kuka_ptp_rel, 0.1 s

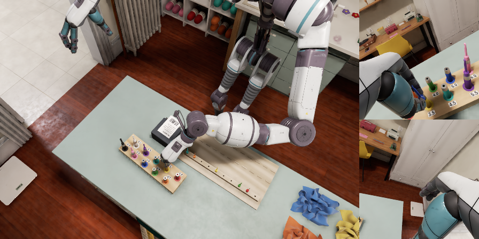R joints 95 46 -50 97 57 -104 47, 750 -291 586, -1 0 -100, 98 -20 -1, 119, tips 21 -13 152, 30 130 154, 6 130 155. L joints 54 32 -51 99 23 -74 58, 762 104 138, 7 -12 -99, -99 -12 -6, 0, tips 21 -45 153, 24 -71 155, 9 -55 79. Torso joints 551. Base. Camera 1027 414 1242, -35 -33 -87, -70 72 1

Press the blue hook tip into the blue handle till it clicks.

R: PTP_REL {A1 0.00, A2 0.02, A3 0.01, A4 0.05, A5 0.01, A6 -0.02, A7 0.03}
L: PTP_REL {A1 1.52, A2 -2.61, A3 -0.33, A4 -3.23, A5 -0.38, A6 0.17, A7 -0.52}
